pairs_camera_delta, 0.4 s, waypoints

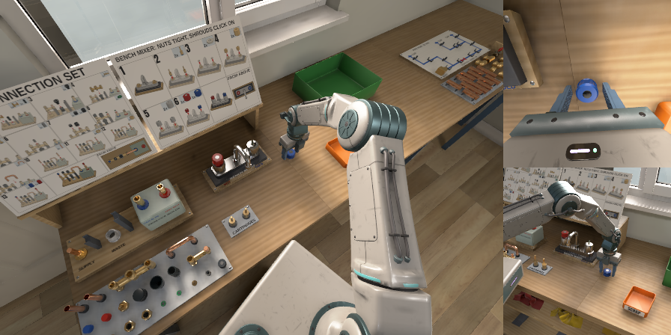R 164 -61 964, -1 53 85, 84 -46 29, 58. Base. Head 41 58. Camera 796, 0 -53 -85

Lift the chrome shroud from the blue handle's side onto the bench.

position x=-10 y=-21 z=-34 rotation rx=+0.0 ry=+0.0 rz=+0.1 | base forward=+0 left=+0 turn_left=+0.0 | head pan=-0.1 tilt=+0.0
